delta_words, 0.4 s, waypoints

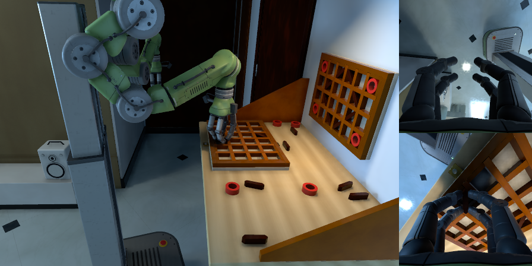R 84 400 816, 0 100 0, 68 0 73, 7, tips 19 -11 146, 18 12 146, -18 12 146, -18 -11 146. L -235 388 1400, 1 100 0, 11 0 -99, 30, tips 18 23 147, 18 -23 147, -18 -23 147, -18 23 147. Base. Camera 445, 1 43 90, 100 -1 0

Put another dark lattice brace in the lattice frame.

R down 4 tipaway 0 close 7t500509496i500489495m500487494r500513494 L right 1 tipaway 0 close 1t500500500i500500500m500500500r500500500 B500501500
